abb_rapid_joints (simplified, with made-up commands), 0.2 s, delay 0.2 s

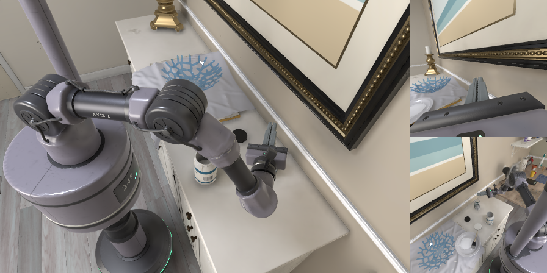R joints 5 70 78 -56 -108 56, 580 217 1154, 7 100 -2, 98 -7 18, 2. Torso joints 327. Camera 496 -361 1764, -14 62 -77, 97 23 0
MoveAbsJ [4.6,70.4,77.9,-56.5,-108.2,56.0], v10, fine, tool0;
g_MoveTo 1.9;
Set_torso [327.0];

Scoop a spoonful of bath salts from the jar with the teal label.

MoveAbsJ [4.7,78.3,72.6,-56.2,-108.4,54.8], v200, fine, tool0;
g_MoveTo 0.0;
